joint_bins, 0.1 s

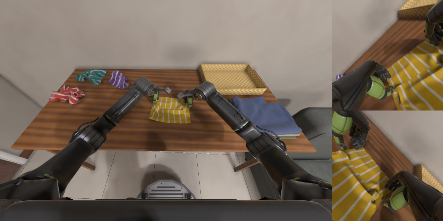R joints 43 26 -45 90 29 -73 31, 573 -130 807, -1 0 -100, 98 19 -1, 24, tips 15 28 123, 21 66 125, 4 68 125, -13 68 121, -28 70 109. L joints 47 13 -47 79 22 -74 34, 600 62 810, -1 0 -100, -99 16 1, 24, tips 15 -28 124, 21 -66 125, 4 -67 125, -13 -67 122, -27 -70 109. Torso joints 390. Base. Head 0 52. Camera 99 0 1352, 61 0 -79, 0 -100 0

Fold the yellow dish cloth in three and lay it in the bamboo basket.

129 126 128 124 127 129 129 46 128 133 127 128 125 128 128 126 128 128 128 128 128 128 128 130 127 129 123 130 131 125 69 128 128 128 128 128 128 128 128 128 128 128 128 128 128 128 128 128 128 128 128 128
